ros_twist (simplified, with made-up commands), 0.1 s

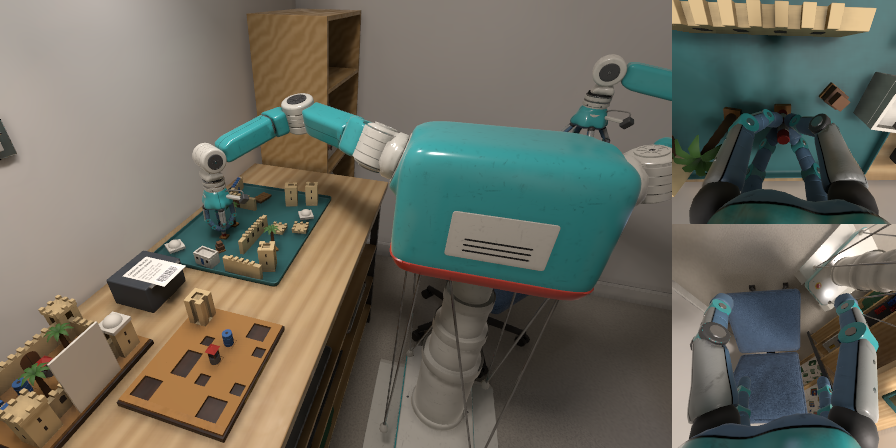R 345 -240 260, 0 0 -100, 0 100 0, 126, tips 0 -73 123, 72 0 123, 0 72 123, -72 0 123. L 9 712 44, -1 0 -100, -72 -69 1, 8, tips 0 10 123, 11 0 123, 0 -11 123, -10 0 123. Base. Camera -759 158 632, 81 22 -54, 27 -96 1

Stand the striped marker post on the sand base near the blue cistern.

right_twist: {linear: {x: 0.000, y: 0.000, z: 0.000}, angular: {x: 0.00, y: 0.00, z: 0.00}}
right_gripper: {position: 0.126}
right_thumb: {thumb_x: 0.000, thumb_y: 0.000, thumb_z: 0.000}
right_index: {index_x: 0.000, index_y: 0.000, index_z: 0.000}
right_middle: {middle_x: 0.000, middle_y: 0.000, middle_z: 0.000}
right_ring: {ring_x: 0.000, ring_y: 0.000, ring_z: 0.000}
left_twist: {linear: {x: -0.016, y: -0.011, z: 0.095}, angular: {x: 0.00, y: 0.00, z: 0.04}}
left_gripper: {position: 0.000}
left_thumb: {thumb_x: 0.000, thumb_y: -0.009, thumb_z: -0.004}
left_index: {index_x: -0.010, index_y: 0.000, index_z: -0.009}
left_middle: {middle_x: 0.000, middle_y: 0.000, middle_z: 0.000}
left_ring: {ring_x: 0.011, ring_y: 0.000, ring_z: -0.008}
cmd_vel: {linear: {x: 0.000, y: 0.000}, angular: {z: 0.00}}
